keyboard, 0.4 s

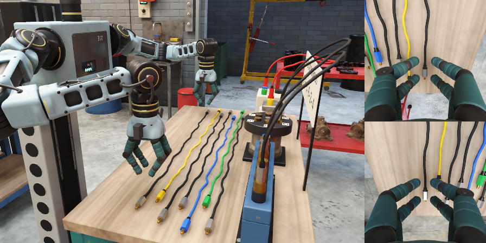R -82 342 627, 0 100 0, 96 0 -29, 15, tips 19 -15 131, 19 16 131, -19 17 131, -19 -16 131. L 99 341 1207, 0 100 0, -96 0 29, 19, tips 18 18 131, 19 -18 131, -19 -18 131, -19 18 131. Base. Camera 417, 0 34 94, 100 0 0

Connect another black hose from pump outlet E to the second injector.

R> a1 f32 s1 q1 x15 thumb 0 10 -4 index 0 -15 -8 middle 0 -17 -7 ring 0 15 -8 L> f34 s2 x11 thumb 0 -1 1 index 0 -1 3 middle 0 -1 3 ring 0 1 3
